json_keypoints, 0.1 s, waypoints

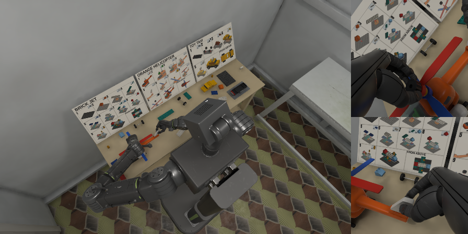R 419 12 113, 0 64 -77, 100 1 0, 0, tips 13 29 104, 14 46 105, 6 38 52, -9 36 47, -18 35 43. L 420 171 148, 3 2 -100, -97 26 -2, 18, tips 13 -23 104, 20 -53 105, 5 -54 105, -8 -34 52, -17 -33 47. Base. Camera -81 292 1404, 35 -30 -89, -61 -79 2
{"right": {"points": [419.0, -65.2, 205.4, 408.6, 11.8, 113.3, 428.6, 11.9, 113.4], "thumb": [12.9, 29.3, 103.7], "index": [14.0, 45.9, 105.3], "middle": [5.5, 37.7, 52.4], "ring": [-8.9, 35.9, 47.1], "little": [-18.5, 35.3, 42.5]}, "left": {"points": [416.5, 168.2, 267.5, 401.2, 175.6, 147.2, 437.9, 165.7, 147.9], "thumb": [13.4, -22.6, 104.4], "index": [19.8, -52.5, 105.3], "middle": [5.1, -53.9, 105.0], "ring": [-7.8, -34.0, 51.8], "little": [-17.2, -32.6, 46.7]}, "base": [0.0, 0.0, 0.000]}

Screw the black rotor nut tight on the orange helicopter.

{"right": {"points": [419.7, -64.8, 205.0, 408.6, 12.3, 113.2, 428.9, 12.6, 113.2], "thumb": [13.5, 40.6, 99.7], "index": [15.4, 35.5, 101.3], "middle": [5.5, 37.8, 52.4], "ring": [-9.1, 36.1, 47.0], "little": [-17.9, 34.4, 43.5]}, "left": {"points": [413.9, 169.0, 267.3, 411.7, 181.0, 147.4, 423.5, 161.1, 147.4], "thumb": [14.3, -43.6, 96.9], "index": [18.4, -42.9, 102.2], "middle": [5.0, -43.4, 100.8], "ring": [-8.8, -34.0, 49.8], "little": [-17.1, -32.6, 44.9]}, "base": [0.0, 0.8, 0.000]}
